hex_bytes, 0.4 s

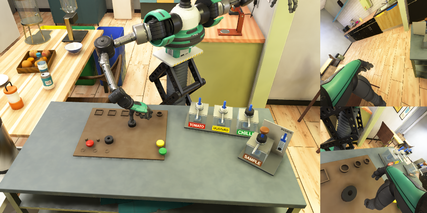R -112 911 1003, 1 100 -2, 91 0 42, 66, tips 15 7 124, 24 87 126, 6 87 125, -10 40 66, -21 39 59. L 676 520 1492, 0 100 0, -65 0 76, 96, tips 15 12 123, 21 -106 124, 4 -106 125, -13 -107 122, -28 -104 102. Base. Camera 985, -1 64 77, 100 1 0

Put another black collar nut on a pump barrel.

9CA6D88E07F17F274C4F8800800800800800800800800800800800800800800800800800800800800800000800800800800800800800800800800800800800800800800800800
